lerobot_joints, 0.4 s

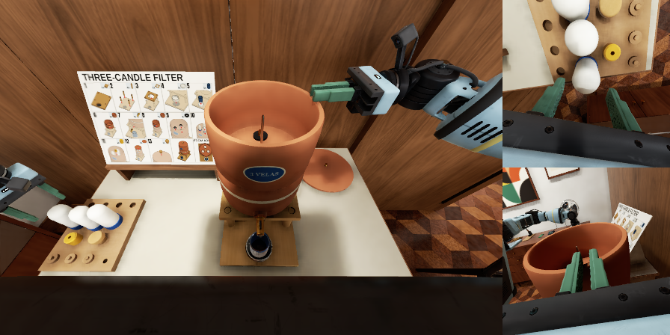R joints 108 57 -80 97 -11 52 -80, 511 -136 388, -2 100 -6, 100 2 0, 11. L joints 121 91 -107 97 89 -80 -106, 388 578 124, 1 -1 -100, -92 38 -1, 62. Torso joints 432. Base. Head 0 51. Camera 176 0 557, 63 0 -78, 0 -100 0
{"right_j1.pos": 108.4, "right_j2.pos": 57.1, "right_j3.pos": -80.4, "right_j4.pos": 97.1, "right_j5.pos": -11.0, "right_j6.pos": 52.4, "right_j7.pos": -80.3, "right_grip.pos": 10, "left_j1.pos": 121.2, "left_j2.pos": 90.7, "left_j3.pos": -106.7, "left_j4.pos": 97.4, "left_j5.pos": 89.0, "left_j6.pos": -80.3, "left_j7.pos": -105.9, "left_grip.pos": 56, "t1.pos": 432.4, "forward.pos": 0.0, "left.pos": 0.0, "turn_left.pos": 0.0, "pan.pos": 0.1, "tilt.pos": 50.9}

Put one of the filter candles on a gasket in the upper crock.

{"right_j1.pos": 108.2, "right_j2.pos": 57.1, "right_j3.pos": -80.4, "right_j4.pos": 97.0, "right_j5.pos": -11.0, "right_j6.pos": 52.5, "right_j7.pos": -80.5, "right_grip.pos": 10, "left_j1.pos": 118.7, "left_j2.pos": 89.8, "left_j3.pos": -107.9, "left_j4.pos": 96.6, "left_j5.pos": 88.8, "left_j6.pos": -76.5, "left_j7.pos": -105.8, "left_grip.pos": 56, "t1.pos": 432.4, "forward.pos": 0.0, "left.pos": 0.0, "turn_left.pos": 0.0, "pan.pos": 0.1, "tilt.pos": 50.9}
